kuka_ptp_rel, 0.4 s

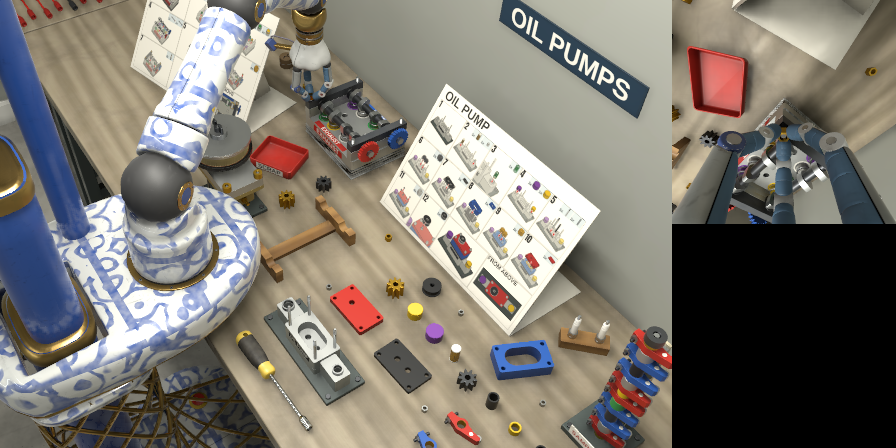R joints -33 57 0 67 0 57 23, 552 325 118, -1 0 -100, 98 18 -1, 8, tips 0 -12 147, 10 6 147, -10 6 147. Torso joints 583. Base. Camera -187 -869 1236, 38 55 -74, 83 -56 1

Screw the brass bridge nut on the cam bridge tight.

PTP_REL {A1 1.91, A2 0.01, A3 3.41, A4 0.22, A5 -3.51, A6 -0.16, A7 -13.77}
GRIP(13.1)
SET_thumb({thumb_x 0.0, thumb_y -11.0, thumb_z 3.5})
SET_index({index_x 10.8, index_y 7.3, index_z 4.4})
SET_middle({middle_x -10.5, middle_y 6.9, middle_z 4.6})
